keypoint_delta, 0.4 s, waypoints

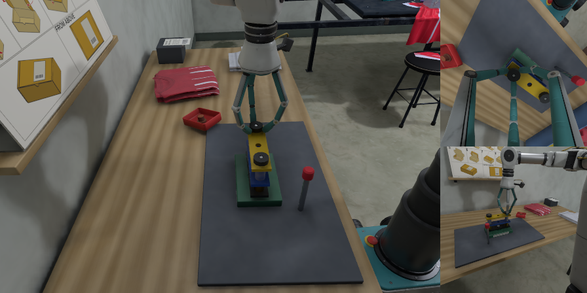R 67 402 552, 0 100 0, 16 0 -99, 28, tips 0 -20 199, 19 10 200, -18 10 199. Camera 542, -2 64 77, 100 4 0

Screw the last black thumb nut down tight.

R501500500453500469544501531t500496500i504502500m498503500
